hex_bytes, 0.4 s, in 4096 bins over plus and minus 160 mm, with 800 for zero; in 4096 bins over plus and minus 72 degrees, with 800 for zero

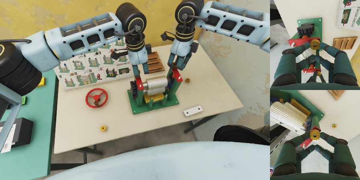R 186 421 360, 13 99 -11, 65 0 76, 20, tips 19 -18 131, 19 18 131, -19 5 126, -19 -6 126. L 25 420 334, 17 99 2, -14 1 99, 20, tips 18 18 130, 19 -18 130, -19 -6 127, -19 6 127. Base. Camera 648, 0 87 50, 100 0 0

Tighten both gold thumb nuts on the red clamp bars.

85175C7F2900806D8BF4280080080080080080080080080080080080085475B7E78F77FBD89F46800800800800800800800800800800800800800800800
